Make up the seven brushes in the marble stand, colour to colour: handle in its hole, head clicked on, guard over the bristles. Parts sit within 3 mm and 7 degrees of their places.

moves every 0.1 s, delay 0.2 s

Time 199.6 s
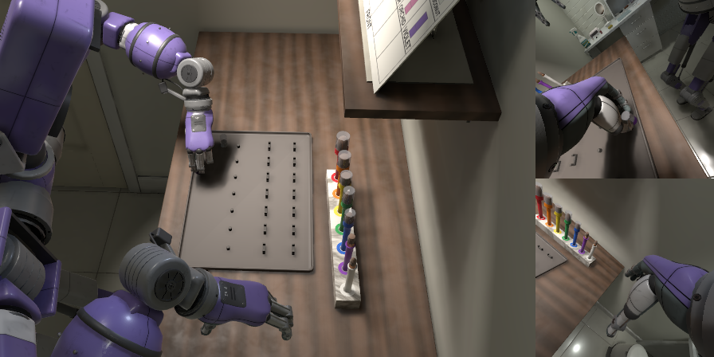C550 R488698344500600500599500514096t515488623i521606624m504606625r487607622e422679285 L453755477500600500491500600015t515468625i523437625m507439625r490460566e390691532

Lt501487495i499503498m499503497r500500497
Li499505498m499505498
Lt501490497i499506498m500505498r500500497
L500499500i499507498r500500497
L502494499
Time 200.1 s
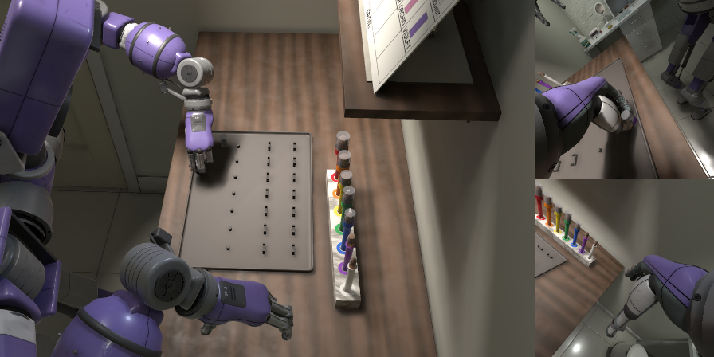C550 R488698344500600500599500514096t515488623i521606624m504606625r487607622e422679285 L453755477500600500491500600012t515465624i524437625m506439625r490460563e390691532

L506488496500499500500r500500497
L514486488500498500500
L523486480500496500500r500499497
L533484473500494500500e536501493
L537482468500493500500
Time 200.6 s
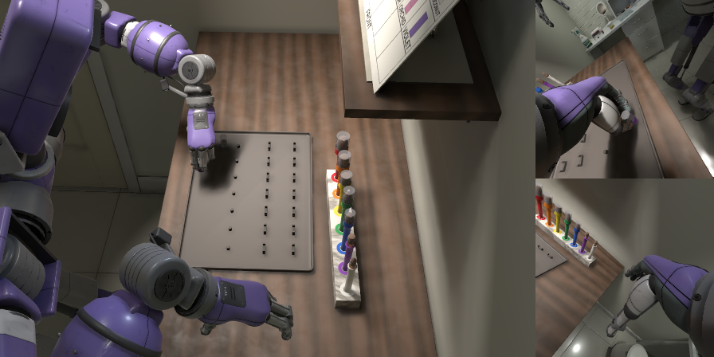C550 R488698345500600500599500514096t515488623i521606624m504606625r487607622e422679285 L457750474500600500489500599012t515466624i524437625m506440625r490460559e396691531

L539480466500491500500r500499498
L538481466500490500500
L539480465500488499500
L538480466500486499500
L538479465499484499500e537489479
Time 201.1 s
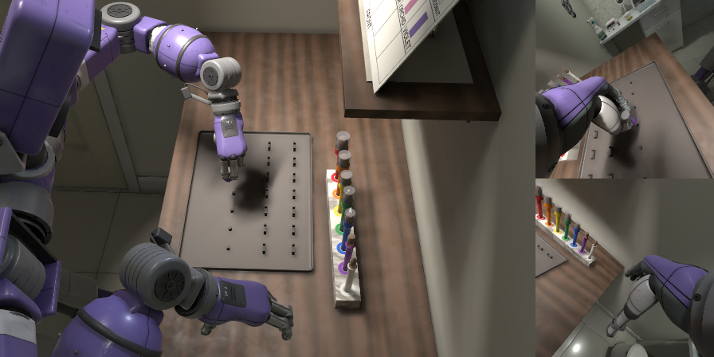C550 R488698344500600500599500514096t515488623i521606624m504606625r487607622e422679285 L475741459499600501476499597012t515466624i524437625m506440625r490458556e413691526

L537479465499483499500
L537479465500483499500
L536479465500483500500
L536479464500483500500
L535480465500484499500
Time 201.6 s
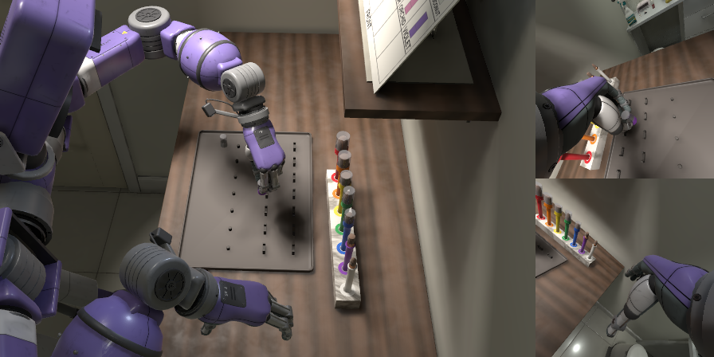C550 R488698345500600500599500514096t515488623i521606624m504606625r487607622e422679285 L497729438500600500447500585012t515466624i524437625m506440625r490458556e437685511

L536480465500485499500e529483462
L536481465500487499500e526484460
L537482465500489499500e524486456
L538485466500490499500e523489451
L538489468500492499500e519492450
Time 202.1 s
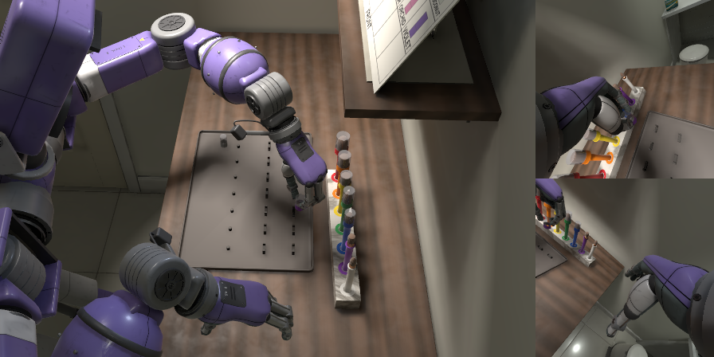C550 R488698345500600500599500514096t515488623i521606624m504606625r487607622e422679285 L517718419500600500426500568012t515466624i524437625m506440625r490458556e452677489

L537494470500494500500e515496448
L531498477500496499500
L523501485500497499500
L512502494
L504501498
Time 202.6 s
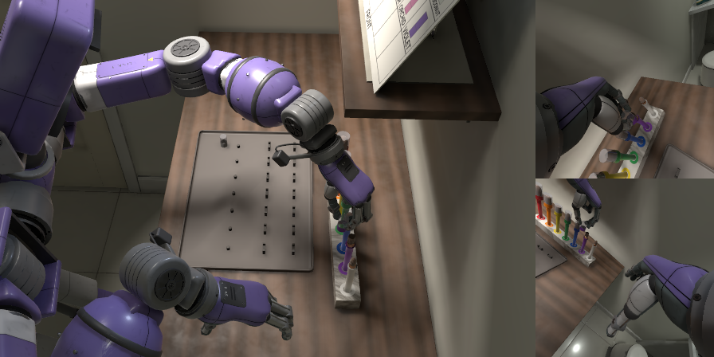C550 R488698344500600500599500514096t515488623i521606624m504606625r487607622e422679285 L534714404499600500419500559011t515465624i524437625m506441624r490458556e459675468

hold
hold
L501503501
L502506501
L502511501
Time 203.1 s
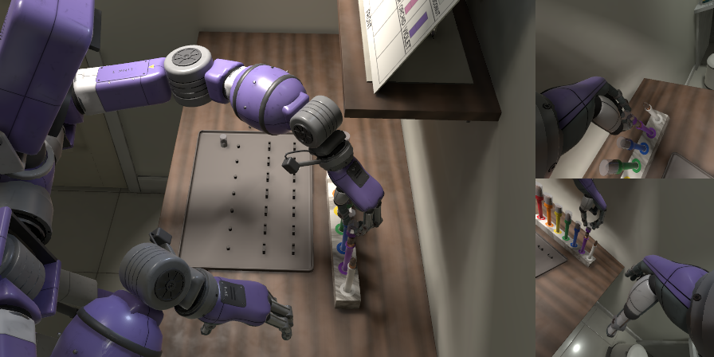C550 R488698345500600500599500514096t515488623i521606624m504606625r487607622e422679285 L537714403500600500418500558011t515465624i524437625m506441624r490458556e460675463

L501515500i498507498m500502500r500499500
L500517500
L500515500
L500512500
L500508500
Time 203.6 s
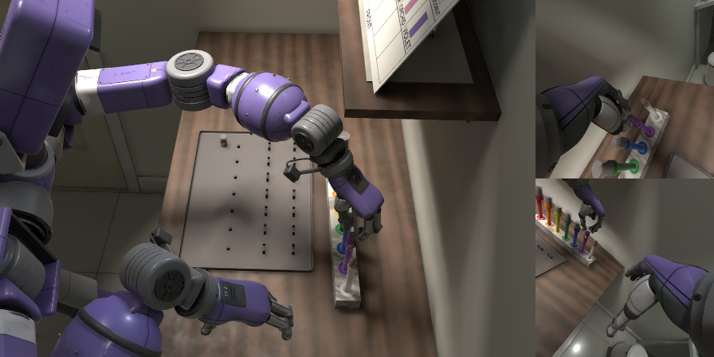C550 R488698344500600500599500514096t515488623i521606624m504606625r487607622e422679285 L537720403500600500418500558012t515465624i523437625m506440625r490457556e460679464

hold
hold
L500502500t500493498i499506498
Lt500498500i500502500m500501500
Lt500501500i500499500m500499500
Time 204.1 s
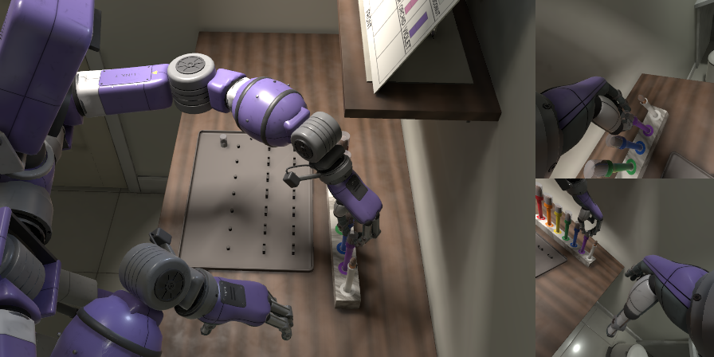C550 R488698344500600500599500514096t515488623i521606624m504606625r487607622e422679285 L537724403500600500418500558012t515465624i523437625m506441625r490457556e460681464

L500501500t500501500i500498500m500498500
L500500500t500501500i500498500m500497500
L499497501t500502500i500497500m500497500
L497490502t500506500i500494500m500493500r500501502
L494483505t500509500i500492500m500491500r500501505
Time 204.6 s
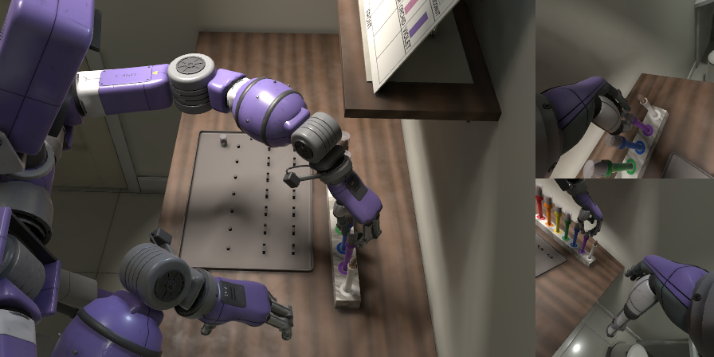C550 R488698344500600500599500514096t515488623i521606624m504606625r487607622e422679285 L537724403500600500418500558016t515468624i523435625m506439625r490457556e460681464

L485480513500501500500t500508500i500495500r500503506e495487524
L476482522500503500500i500499500r500502507e490488539
L469488532500504500500e486494549
L465493537500505500500r500500504e481496552
L465500540500506501500
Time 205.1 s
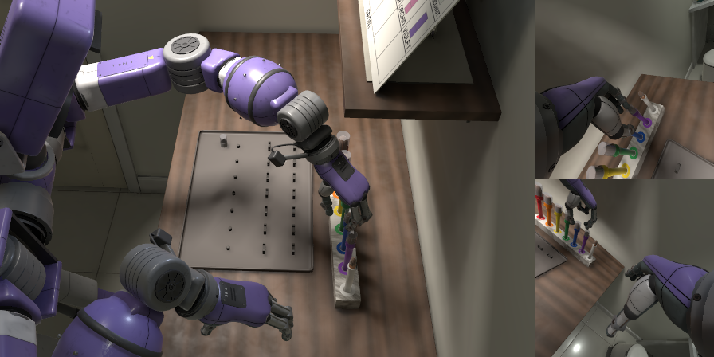C550 R488698344500600500599500514096t515488623i521606624m504606625r487607622e422679285 L530715410501600500420501560033t515477624i523428625m506429625r490460563e458676474

L466502541500507501500
L467509543500508501500
L469509543500509501500
L470512543500509501500
L472513543500509501500e468510534
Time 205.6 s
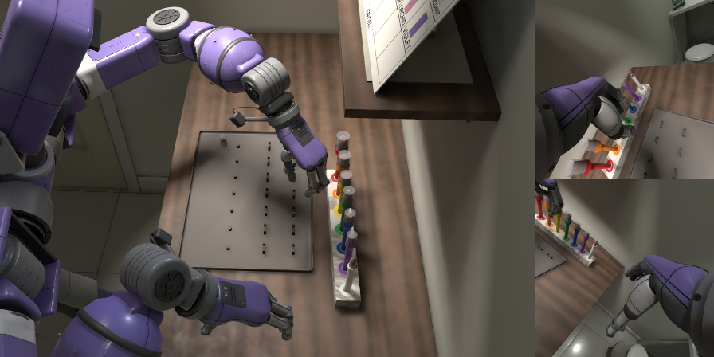C550 R488698344500600500599500514096t515488623i521606624m504606625r487607622e422679285 L512717431501600500428501569033t515477624i523429625m506429625r490460566e446678500

L473515543500510501500e465508532
L473516543500510501500
L474517543500509501500
L474520543501508501500
L475520542501508500500
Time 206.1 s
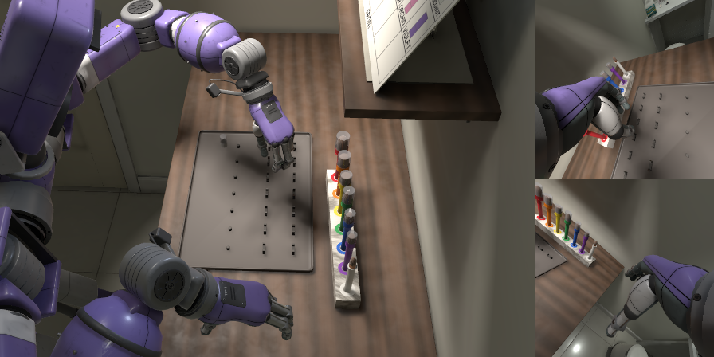C550 R488698344500600500599500514096t515488623i521606624m504606625r487607622e422679285 L497724454501600499440501580033t515477624i523429625m506429625r490460566e428683518

L475520541500507500500
L475520541500506501500
L475521542500505501500
L475522541500504500500
L474523540501504500500
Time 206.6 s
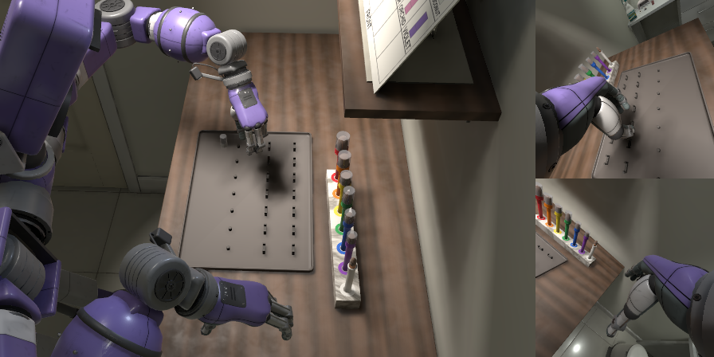C550 R488698345500600500599500514096t515488623i521606624m504606625r487607622e422679285 L483734476500600500451500587033t515477624i523429625m506429625r490460566e408689528

L475522537501503500500
L477520534500503500500
L481516527
L487512518500501501500
L494506508
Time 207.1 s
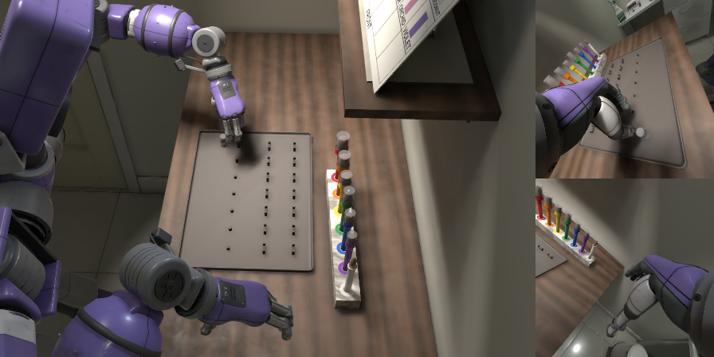C550 R488698344500600500599500514096t515488623i521606624m504606625r487607622e422679285 L470746496501600500457501590033t515477624i523429625m506429625r490460566e392689532

L498503503
hold
L500500500
L500501500t500497500i500502500m500502500
L500507500t500495500i500505500m500504500
L500514500
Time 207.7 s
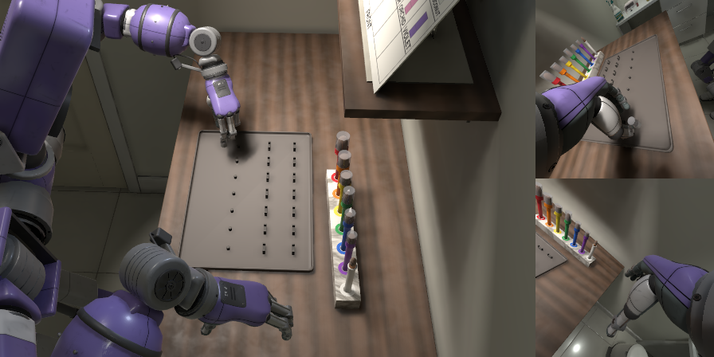C550 R488698344500600500599500514096t515488623i521606624m504606625r487607622e422679285 L467748499500600500457500590033t515477624i523429625m506429625r490460566e388689532

L501515500t500496500i500505500m500504500
L500513500t500496500i500505500m500504500
L500508500t500496500i500505500m500504500
Lt500496500i500505500m500504500
Lt500496500i500505500m500504500
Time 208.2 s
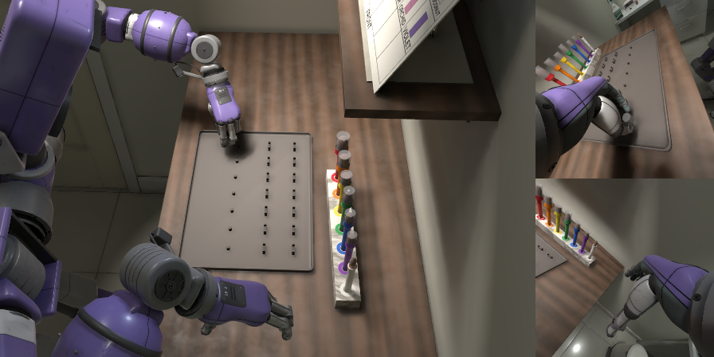C550 R488698345500600500599500514096t515488623i521606624m504606625r487607622e422679285 L468755499500600500457500590020t515471624i523436625m506435625r490460566e389690532

Lt500496500i500505500m500504500
Lt500501500i500501500m500504501
Lt500501500m500504501
Lm500505500
hold
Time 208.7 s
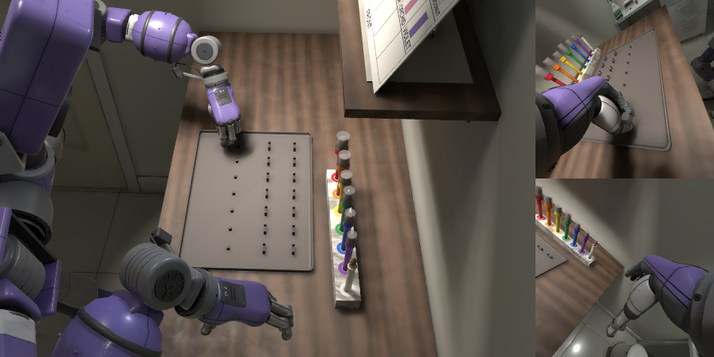C550 R488698344500600500599500514096t515488623i521606624m504606625r487607622e422679285 L468755499500600500457500590013t515469625i524440626m506441626r490460566e389691532

Lt501493498i500503499m500502498
Lt501489497i500505498m500502498r500500497
L500499500t501489497
L501494498t500491498i499504499m500503499r500500497
L504488494501501500500r500500497
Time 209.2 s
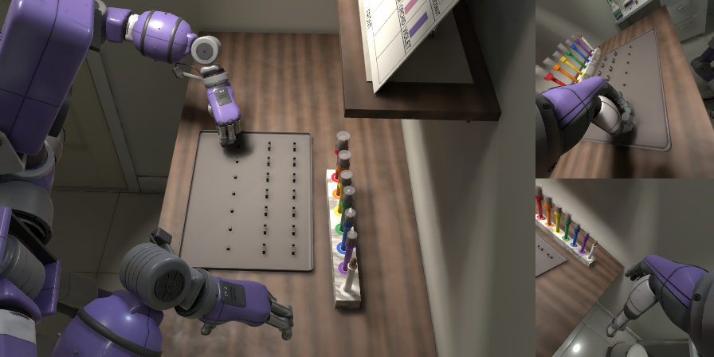C550 R488698344500600500599500514096t515488623i521606624m504606625r487607622e422679285 L468755499500600500457500590011t515468624i524441625m506442625r490460565e389691532

L509486485m500504498r500500497e511497499
L516487476t501493498e518498498
L522486466500498500500r500500497
L524484460499496500500
L525482458499495499500
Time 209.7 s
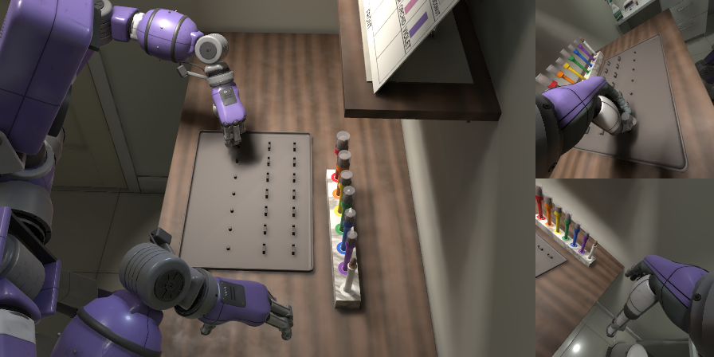C550 R488698344500600500599500514096t515488623i521606624m504606625r487607622e422679285 L473749492500600501458499591010t515467624i524441625m506442625r490460560e393690532

L525483458500494500500t501492498r500499498
L526482456500493500500e535495489
L526482456500491499500e533494488
L525483458500489499500r500499499e534494485
L525482457500488500500
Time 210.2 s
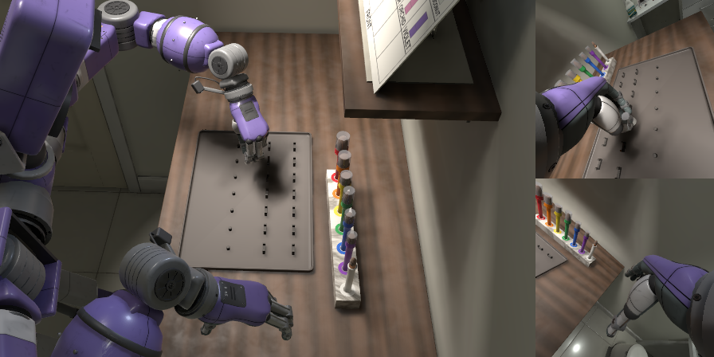C550 R488698344500600500599500514096t515488623i521606624m504606625r487607622e422679285 L486740469500600501448499585010t515467624i524441625m506442625r490459557e410690527

L525483458500487500500
L525482457499486499500
L524482456499485499500
L524482456500484500500t501490497i499506498r500499499e535486470
L524483457500484500500t501489497m500505498e534484466
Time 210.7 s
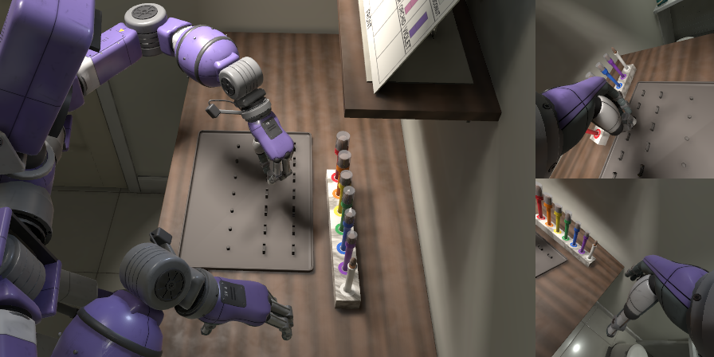C550 R488698345500600500599500514096t515488623i521606624m504606625r487607622e422679285 L500730446500600500429500571010t515467624i524441625m506442625r490458556e429686517

L524482457500485499500t501490497m500504498
L525483457500485499500t501489497m500505498
L525484457500486500500i499506498
L526484457500488500500
L526486458500489499500e522487450
